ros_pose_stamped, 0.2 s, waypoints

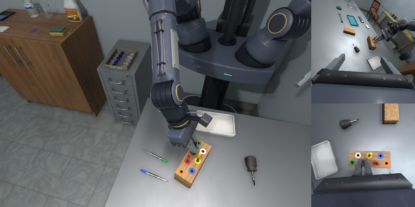R 589 43 87, 2 46 -89, 100 -4 0, 7. L 352 321 220, 73 -45 -51, -30 -88 36, 110. Camera 888 74 632, -57 -32 -75, -45 89 -3
right_pose: {position: {x: 0.5888, y: 0.0433, z: 0.0870}, orientation: {x: -0.700, y: -0.674, z: -0.169, w: 0.162}}
right_gripper: {position: 0.0069}
left_pose: {position: {x: 0.3519, y: 0.3207, z: 0.2195}, orientation: {x: 0.866, y: -0.053, z: 0.438, w: 0.235}}
left_gripper: {position: 0.1100}

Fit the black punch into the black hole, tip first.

right_pose: {position: {x: 0.5883, y: 0.0435, z: 0.0792}, orientation: {x: -0.700, y: -0.674, z: -0.170, w: 0.162}}
right_gripper: {position: 0.0000}
left_pose: {position: {x: 0.3518, y: 0.3208, z: 0.2196}, orientation: {x: 0.866, y: -0.053, z: 0.439, w: 0.235}}
